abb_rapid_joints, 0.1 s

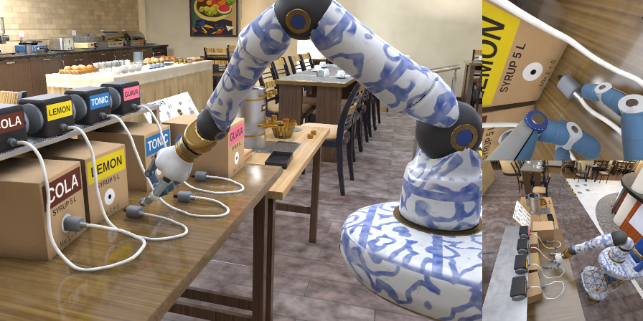R joints -27 47 -34 104 -50 -20 -112, 699 9 873, 70 0 -71, -71 1 -70, 48, tips 0 29 102, 30 17 147, -29 17 147. Torso joints 513. Base. Camera 102 902 1252, 36 -89 -28, -93 -37 0
MoveAbsJ [-26.8,47.3,-34.0,104.4,-50.3,-20.4,-111.6], vmax, fine, tool0;
g_MoveTo 48.2;
Set_thumb [0.0,28.8,102.3];
Set_index [29.5,16.6,146.9];
Set_middle [-29.3,16.6,146.9];
Set_torso [512.5];
Set_base [0.0,0.0,0.0];

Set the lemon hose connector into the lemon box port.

MoveAbsJ [-26.3,48.0,-33.5,103.2,-50.6,-19.7,-111.0], vmax, fine, tool0;
g_MoveTo 48.3;
Set_thumb [0.0,28.7,102.3];
Set_index [29.7,16.9,147.0];
Set_middle [-29.5,16.8,147.0];
Set_base [0.2,0.1,0.0];
